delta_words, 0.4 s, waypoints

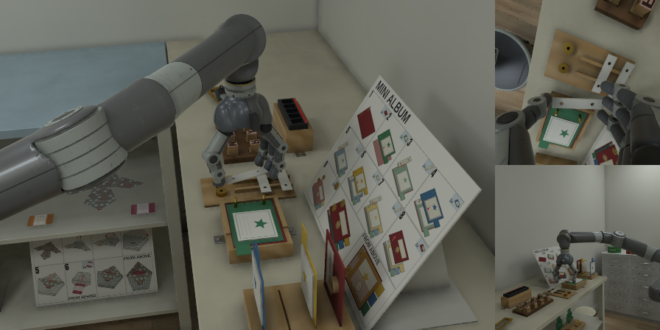R -25 661 1077, 1 100 0, 90 -1 44, 90, tips 0 -58 176, 30 49 178, 0 56 178, -30 51 178. Base. Camera 746, -2 52 86, 100 3 0

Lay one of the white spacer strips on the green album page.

R right 4 down 4 near 17 cw 17 close 15t500503500i500501500m500495500r500501500
